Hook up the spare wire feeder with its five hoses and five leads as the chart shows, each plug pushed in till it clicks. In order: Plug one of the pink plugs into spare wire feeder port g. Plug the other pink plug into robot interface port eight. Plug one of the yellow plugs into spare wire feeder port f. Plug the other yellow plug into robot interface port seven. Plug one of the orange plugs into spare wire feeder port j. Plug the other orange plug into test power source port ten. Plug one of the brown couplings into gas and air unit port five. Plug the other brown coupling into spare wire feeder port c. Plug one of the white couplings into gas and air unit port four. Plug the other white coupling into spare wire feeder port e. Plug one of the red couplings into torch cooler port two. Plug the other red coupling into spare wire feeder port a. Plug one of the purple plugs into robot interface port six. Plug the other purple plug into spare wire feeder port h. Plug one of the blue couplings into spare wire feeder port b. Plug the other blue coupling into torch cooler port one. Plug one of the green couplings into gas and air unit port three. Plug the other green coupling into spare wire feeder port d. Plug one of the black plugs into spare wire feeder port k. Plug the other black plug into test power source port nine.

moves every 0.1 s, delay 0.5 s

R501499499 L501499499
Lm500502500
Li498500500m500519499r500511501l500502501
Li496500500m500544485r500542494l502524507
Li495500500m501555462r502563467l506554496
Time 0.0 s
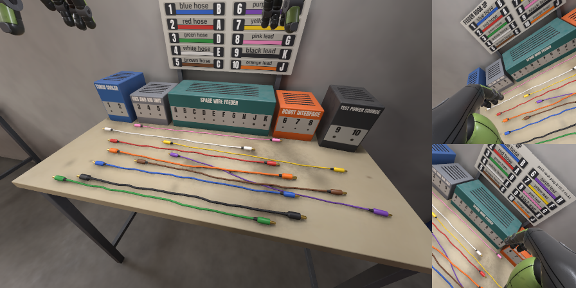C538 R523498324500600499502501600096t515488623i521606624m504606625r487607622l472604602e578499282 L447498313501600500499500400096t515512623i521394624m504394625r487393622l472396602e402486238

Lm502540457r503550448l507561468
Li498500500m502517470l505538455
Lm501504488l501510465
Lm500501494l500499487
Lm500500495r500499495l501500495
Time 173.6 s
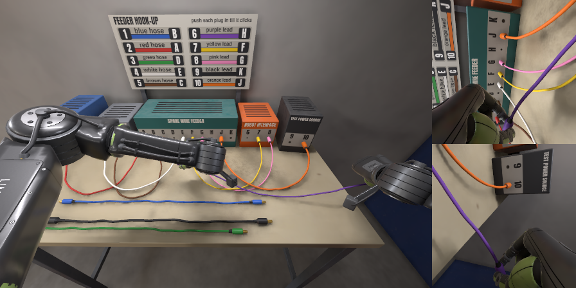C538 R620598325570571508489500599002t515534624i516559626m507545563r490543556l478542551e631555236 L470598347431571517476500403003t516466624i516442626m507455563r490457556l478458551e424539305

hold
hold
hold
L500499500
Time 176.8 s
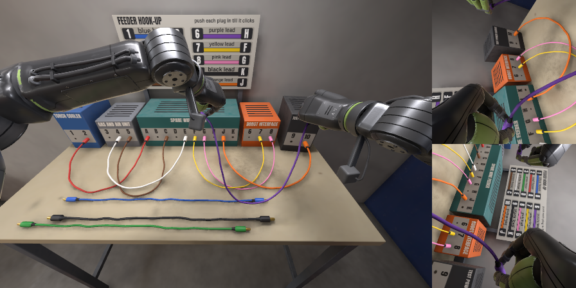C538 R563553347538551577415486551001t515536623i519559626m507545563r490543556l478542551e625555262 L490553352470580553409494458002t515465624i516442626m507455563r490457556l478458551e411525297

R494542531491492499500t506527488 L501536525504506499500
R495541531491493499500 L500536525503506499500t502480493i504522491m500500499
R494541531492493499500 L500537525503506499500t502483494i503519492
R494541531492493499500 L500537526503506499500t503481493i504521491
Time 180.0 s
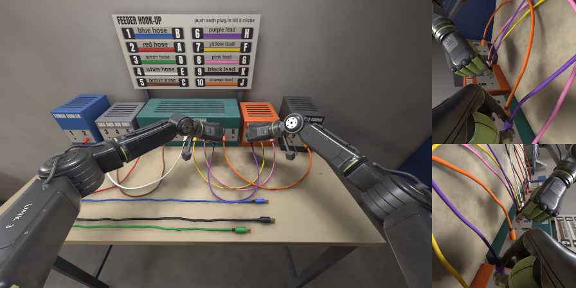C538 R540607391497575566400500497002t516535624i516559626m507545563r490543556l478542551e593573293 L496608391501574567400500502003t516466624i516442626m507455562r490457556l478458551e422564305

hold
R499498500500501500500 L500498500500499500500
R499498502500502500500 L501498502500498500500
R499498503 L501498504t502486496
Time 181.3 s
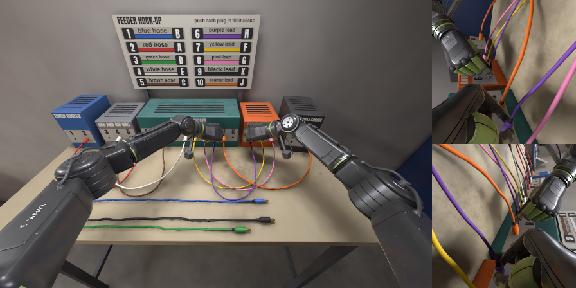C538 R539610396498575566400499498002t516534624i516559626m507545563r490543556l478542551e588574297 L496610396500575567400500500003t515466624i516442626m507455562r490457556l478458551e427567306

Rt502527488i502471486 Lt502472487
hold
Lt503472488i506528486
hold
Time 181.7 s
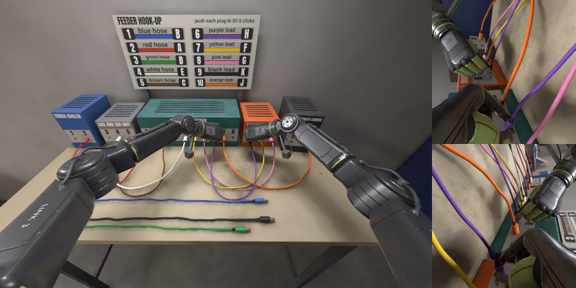C538 R539610396498575566400499498002t516535624i519559626m507545563r490543556l478542551e587574297 L497610397500575566400500500003t516466624i518442626m507455563r490457556l478458551e428567306

Rt503529487i506469485 Lt503470487i506530485
R501499500503499500500t503532485i506467483 L497499500503501500500t503468485i507532483
R503499500506498500500t504532484i507466482 L495499500505503500500t503467484i507533482
R503499502507498500500 L494499502506504500500
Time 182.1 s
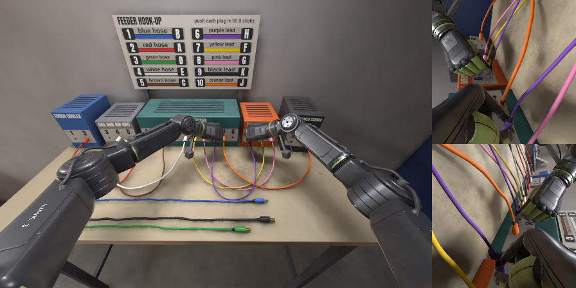C538 R539610396498575566400499498001t516535624i516559626m507545563r490543556l478542551e587574297 L497610396500575567400500500002t516465624i516442626m507455563r490457556l478458551e428567306

R502499504506498500500 L495499505506504500500
R501499507504498500500 L496499507
R501499509 L497498509
R501498510 L497498511501500500500
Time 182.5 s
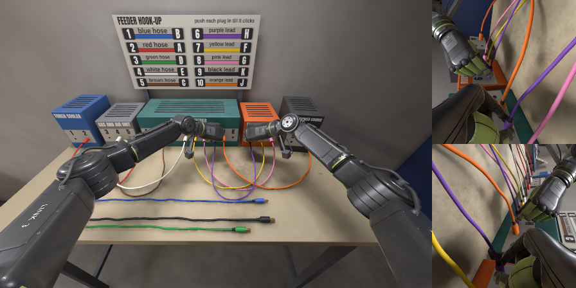C538 R539610396498574567400499498001t516536624i516559626m507545563r490543556l478542551e587574297 L497610396501574567400500501002t516465624i516442626m507455563r490457556l478458551e428567306

R501498512 L497499512
R501499510 L497499510
Rt502531485i507465481
hold
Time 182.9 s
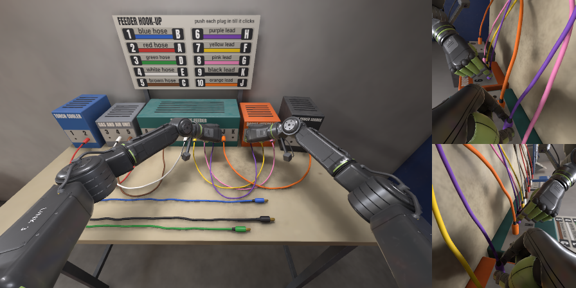C538 R540610398495569572400500494001t517536623i516559626m507545563r490543556l478542551e588576297 L496610398504569572400500506002t516465624i516442626m507455563r490457556l478458551e427570306

hold
R500499503t500519493i503477491 L498499502t500480492i503521491
R499499498t500503499i501496499e510499496 L499499498t500496499i501504499e490496499
R499501497t499499500i496502500 L500499497t500502500i500498500
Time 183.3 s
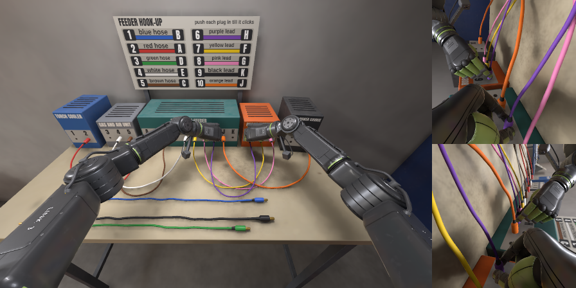C538 R540610400495569572400500493001t518536623i516559626m507545563r490543556l478542551e584576299 L496610401505570572400499507002t517465624i516442626m507455563r490457556l478458551e430570308

R498500496t498497500i491504499 L499497497t501503500i500496500
R499490495t500493500i498507499m500500502r500499501l500499501 L499489496t500507500i499492500m500500502r500501501l500501501
R499479491501501500500t498492500i498507499m500499505r500500503 L499478492500499500500t499508500i499492499m500499504r500501502
R499467483501505499500t498495500i499504499m500500506r500499505l501498505 L500467482501495500500t498504500i499495499m500500505r500502506l500502505
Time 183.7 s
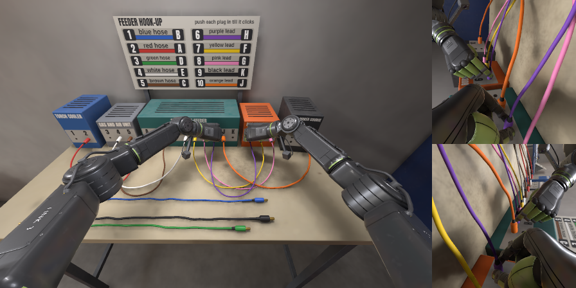C538 R540609400495568573400500494001t520535624i525559627m507545563r490543556l478542551e585576298 L496610400504569572400499507002t517465624i516442626m507455563r490457556l478458551e430570307

R500463475500509500500i499501500m500500506r501497505l501499503 L498463473501491500500i500499500m499502507r500501504l500501504
R504469470499513500500t498500500m500500506r500498505l501499506 L490470468501486499500i500501500r500501507l501502504e473481494
R508480470497517499500m500499504r500499505 L481480469501482498500m500501504r500501505l501501504e472495490
R511489472495521499500t499501501m499500503l500499504 L472490472502479498500t500500501m500500502r500501503e470506486
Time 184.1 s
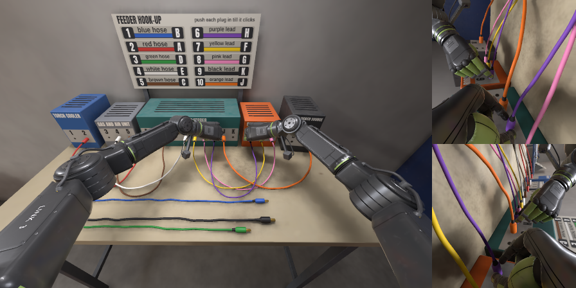C538 R540607397496568573400500494010t518530624i517565626m507545564r490543556l478541551e588575295 L496607397504569572400500506011t517471624i516435626m507455564r490457556l478459551e427568305

R515495473495523499500 L463497474503476498500m500500502r500500502e472513485
R518500474495524499500r500500501 L458502474504475497500m500500502e473514484
R520502475494525499500m500500501 L457502474504474497500e476514484
R520502475495525499500 L457502474503474498500l500500501e481512486
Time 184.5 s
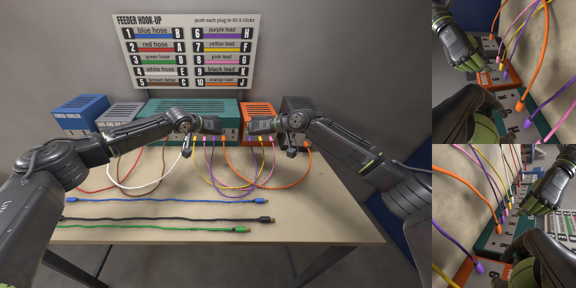C538 R541595387507569572400501509014t515526624i515568626m507544572r490540563l479540557e600568291 L493595387493568573400500491014t515474624i516433625m506457571r490459563l478461556e416558304

R521502475497525499500 L456503474502474498500e484510487
R521504474498525500500l501500500 L456504475501475499500e486508488
R522504474498525500500 L457504475500475499500e489505490
R521504475500525499500 L457504475499474499500e489503491
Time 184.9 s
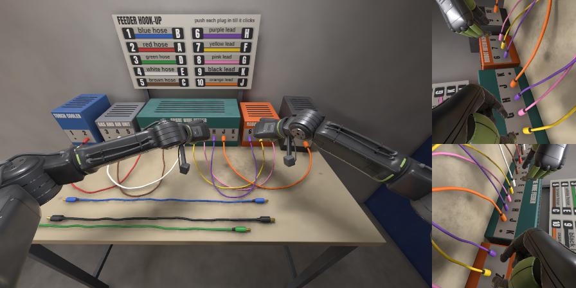C538 R549594375532573560409505542013t515527625i516567626m506544574r490540566l478539559e607564285 L477594375471565570409505458014t515474625i515433625m506457574r490460566l479461559e403562297

R521505475501525498500 L456505475497474499500e491503492
R522506474502525499500 L456506476496475499500e490498492
R522506474503525499500 L456506476495475498500e490495492
R522505474504525498500 L455505476495474498500e490497491
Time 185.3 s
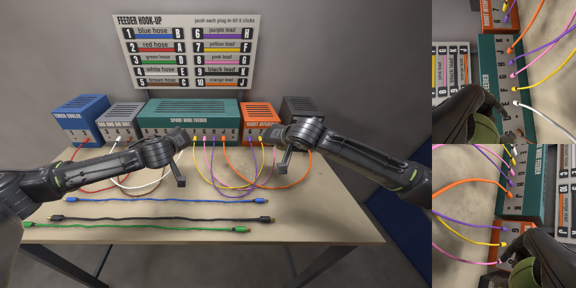C538 R559595364551575542430508571013t515527625i516567626m506544574r490540566l479539560e610564283 L458595364449564557431509429014t515474625i515433625m507457574r490459566l479461560e395567291

R522506474504525498500 L455505476494474498500e490499490
R519505478504522498500 L461505479494478499500
R514504483503517499500 L469504484495483499500
R508503489501510499500 L481503490497489499500
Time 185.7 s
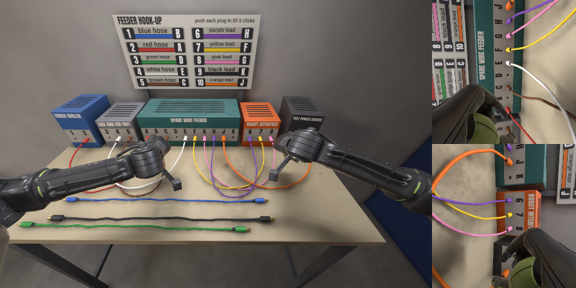C538 R569598353564574522461506592013t515527625i516567626m506544574r490540566l479539560e612566281 L439598353434567534461507408014t515474625i515433625m507457574r490459566l479461560e391567287

R504501495
hold
L501499499
hold
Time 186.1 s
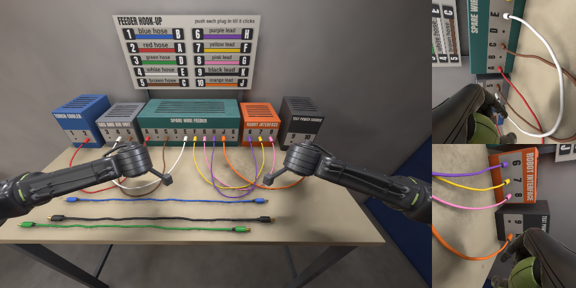C538 R578600342570571505493500600013t515527625i516567626m506544574r490540566l479539560e612568280 L421600343429571506494502400014t515474625i515433625m507457574r490459566l479461560e386566282

hold
hold
hold
R501499499
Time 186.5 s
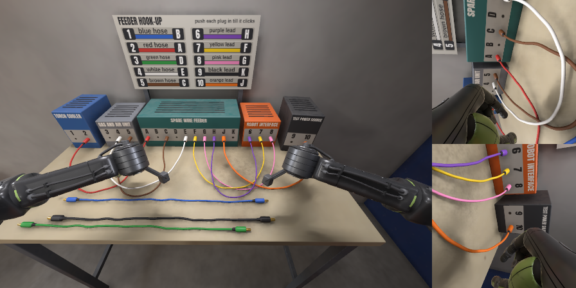C538 R580601340571570501499500600013t515527625i516567626m506544574r490540566l479539560e612569280 L418601341430571500501500400014t515474625i515433625m507457574r490459566l479461560e385567281

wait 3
B499504500
B495514500
R498499499 B490528500
B486540500
B484550500
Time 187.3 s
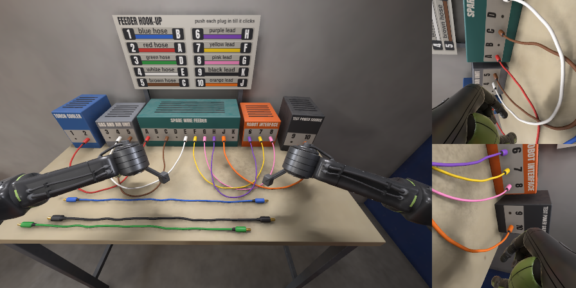C538 R580601340571570501499500600013t515527625i516567626m506544574r490540566l479539560e612569280 L418601341430571500500500400014t515474625i515433625m507457574r490459566l479461560e385567281

B482555500
B481555499
B483552499
R504500499 L504498499500500501500 B485545500
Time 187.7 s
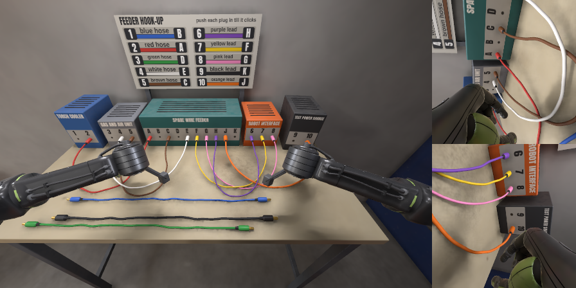C538 R579601340571571501499500600013t515527625i516567626m506544574r490540566l479539560e609569279 L417600341429571499500500400014t515474625i515433625m507457574r490459566l479461560e382566280

B489534500
L503498500 B493521500
hold
hold
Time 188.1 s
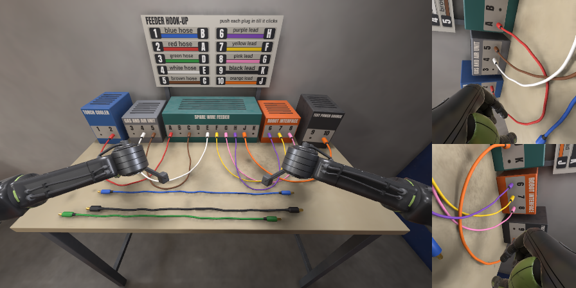C538 R580600341571570501499500600013t515527625i516567626m506544574r490540566l479539560e613569280 L418601341430571500500500400014t515474625i515433625m507457574r490459566l479461560e385567281

hold
hold
hold
hold
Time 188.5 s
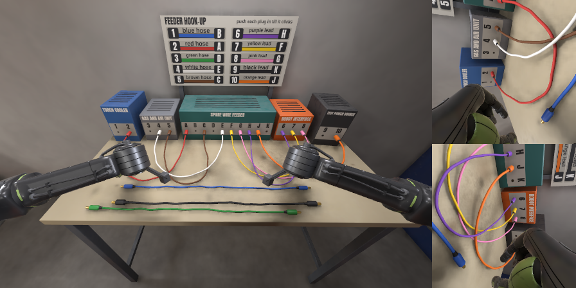C538 R581600341571570501499500600013t515527625i516567626m506544574r490540566l479539560e614569280 L419601342430571500500500400014t515474625i515433625m506457574r490459566l479461560e387567282

hold
hold
hold
R500511499 L501511500
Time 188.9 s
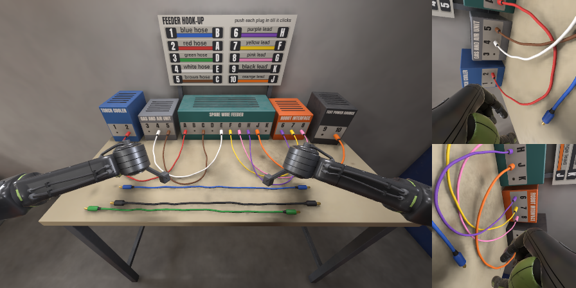C538 R580601340571571501499500600013t515527625i516567626m506544574r490540566l479539560e611569279 L417600341429570499500500400014t515474625i515433625m507457574r490459566l479461560e384567281

R499524498 L500525500
R499536498500501500500 L501537501
R499541499 L501541501
R500538499 L501539500
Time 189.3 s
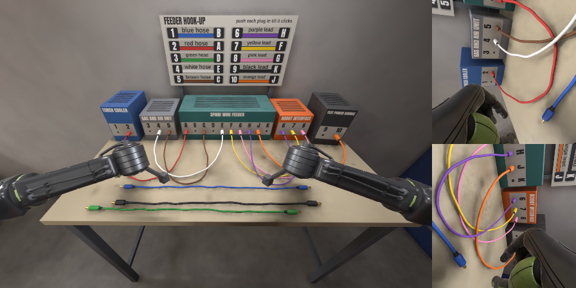C538 R580601341571570501499500600013t515527625i516567626m506544574r490540566l479539560e612569280 L418600341429571499501500400014t515474625i515433625m507457574r490459566l479461560e385567281

R500529499 L500530499
R500518498 L500518499
R500508498 L500508499
R500502499
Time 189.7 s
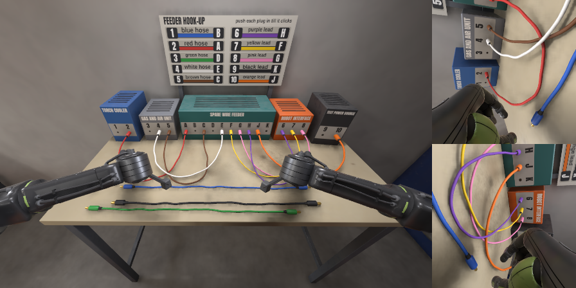C538 R580610340571570500499500600013t515527625i516567626m506544574r490540566l479539560e611573279 L418610342429571499501500400014t515474625i515433625m507457574r490459566l479461560e385571281

Rt501499500
Ri500499500 Lt501500500
hold
Rt502506500i500494500 Lt501494500i500504500
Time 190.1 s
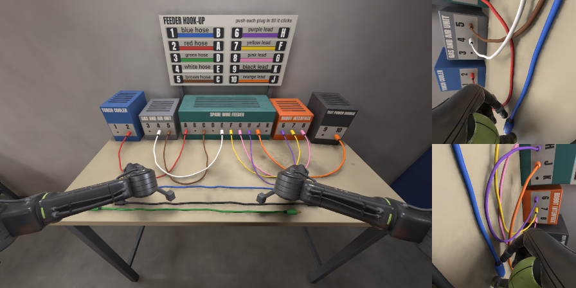C538 R580623340571570500500500600013t515527625i516567626m506544574r490540566l479539560e610579278 L418623342429571499501500400014t515474625i515433625m507457574r490459566l479461560e387577279

R500500500 L499499500
R500499500i501493500 Lt501494500i500504500
R500499500t501506500i501492500 Lt501494500i500505500
Rt501505500i501493500 Lt501495500i500505500
Rt501501500i501496499 L499499499t501494500i501505500
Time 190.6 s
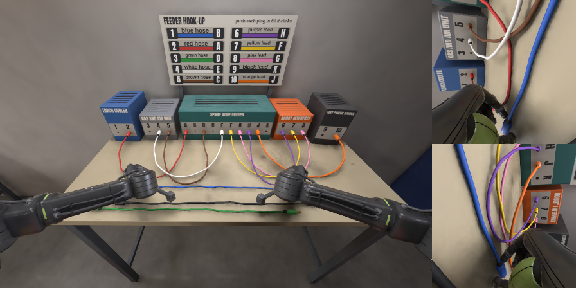C538 R580623341571570500500500600013t514527625i515567626m506544574r490540566l479539560e610579278 L418624342429571499501500400013t514473625i515433625m507457574r490459566l479461560e387577280

R500499498t502512496i503486495m500500498r500500499l500500499 L499498499t501493498i501507498r500500499l500500499
R500494498t503522491i505477490m500500497r500500497l500500497e501494502 L500493499t502483493i503517493m500500497r500500497l501499498e499494501
R499486499t503530487i505471486m500500497l501500497 L501485499t503475489i504525489l501500497
R497475498m500500497r500500497 L504473499t502483493i503516494m500500497r500500497l501499497
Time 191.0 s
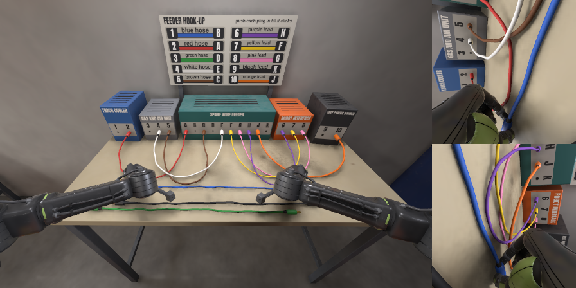C538 R579623341571570500500500600004t514533625i515561627m506544574r490540566l479539560e610579278 L418624342429571499501500400005t514467625i515437626m507457574r490459566l479461560e387577280

R495464499t508524490i495474487m500500497r500500497l501501497 L506463499t502488496i499512496m500500497r500500497
R494457499t512515495i499482492m500500497 L507457499t505489497i495512495m500500497r500500497l501500498
R493459499t513512497i500486495m500500497r500500497l500500498 L507458498m500500497r500500497l500500498
R494466499t510514496m500500497r500501497l500500498 L506466498i501512496m500500497r500500497l500500498e503485508
